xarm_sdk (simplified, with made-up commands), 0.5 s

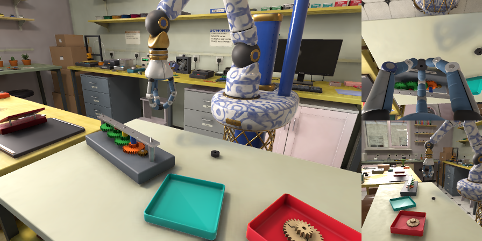R 421 -156 123, 0 0 -100, 49 87 0, 21, tips 0 -18 146, 16 9 146, -16 9 146. Camera 945 296 327, -77 -53 -36, -57 82 1
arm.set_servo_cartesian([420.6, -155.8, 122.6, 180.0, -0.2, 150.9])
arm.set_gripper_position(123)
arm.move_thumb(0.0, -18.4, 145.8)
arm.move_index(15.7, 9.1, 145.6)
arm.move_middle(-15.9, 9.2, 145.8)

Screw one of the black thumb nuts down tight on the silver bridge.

arm.set_servo_cartesian([500.6, -231.8, 141.4, 180.0, -0.3, 172.2])
arm.set_gripper_position(37)
arm.move_thumb(0.0, -8.5, 141.3)
arm.move_index(4.8, 2.1, 140.4)
arm.move_middle(-4.8, 2.3, 140.4)
